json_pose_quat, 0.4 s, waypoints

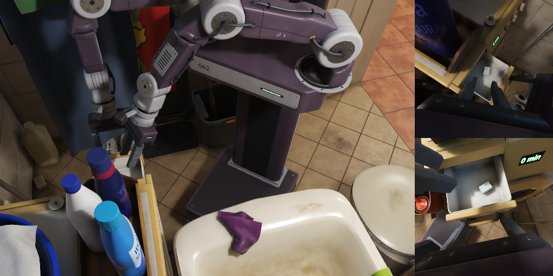R 382 -314 792, 26 24 -94, 68 -73 0, 82. L 421 -222 879, 39 -21 -90, -47 -88 0, 39. Camera 838 285 1760, -53 -31 -79, -50 87 0
{"right": {"position": [0.382, -0.314, 0.792], "rotation": [0.067, -0.916, -0.359, -0.166], "gripper": 0.082}, "left": {"position": [0.421, -0.222, 0.879], "rotation": [0.058, 0.945, -0.237, 0.220], "gripper": 0.039}}

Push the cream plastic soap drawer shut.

{"right": {"position": [0.433, -0.271, 0.793], "rotation": [0.097, -0.901, -0.348, -0.240], "gripper": 0.069}, "left": {"position": [0.366, -0.170, 0.941], "rotation": [0.047, 0.951, -0.232, 0.201], "gripper": 0.072}}
